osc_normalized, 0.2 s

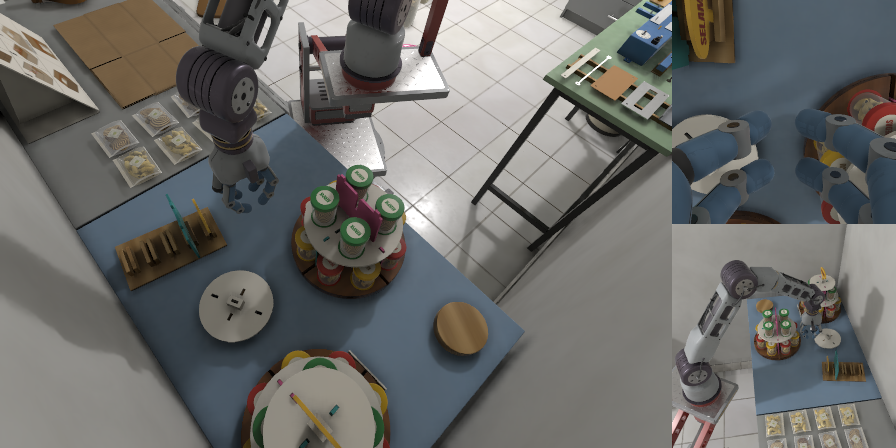R 738 -352 974, 1 1 -100, -43 90 1, 14, tips 18 -15 146, 18 15 146, -18 15 147, -18 -15 146. Base. Camera 1131 -293 1543, -47 14 -87, 18 98 7

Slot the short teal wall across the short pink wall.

[-0.054, -0.272, -0.093, -0.010, 0.002, -0.035, 0.77, 0.000, 0.000, 0.000, 0.000, 0.000, 0.000, 0.000, 0.000, 0.000, 0.000, 0.000, 0.000, 0.000, 0.000, 0.000]
